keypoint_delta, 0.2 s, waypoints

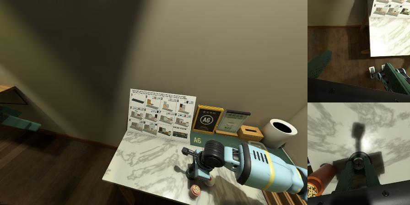R 188 606 215, -17 98 5, 22 -1 98, 22. L -388 240 225, 19 91 37, 89 -1 -45, 110. Base. Camera 633, 0 62 79, 100 0 0

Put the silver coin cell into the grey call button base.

R505506499505500521495500479 L500500500 B500500500
